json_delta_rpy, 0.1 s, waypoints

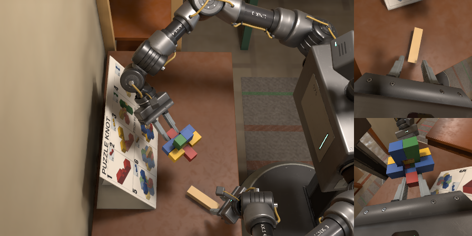R 559 -54 1033, -44 60 -67, 81 58 -1, 27. L 430 139 882, 38 -37 -85, -70 -71 0, 46. Base. Camera 657 687 2440, -8 -49 -87, -99 14 1

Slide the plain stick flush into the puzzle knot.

{"right": {"position": {"x": -0.4, "y": -0.8, "z": -0.3}, "rotation": {"roll": 0.3, "pitch": -0.3, "yaw": -0.8}, "grip": 0.00}, "left": {"position": {"x": 3.6, "y": -4.8, "z": -26.8}, "rotation": {"roll": -0.1, "pitch": -0.3, "yaw": -0.1}}}
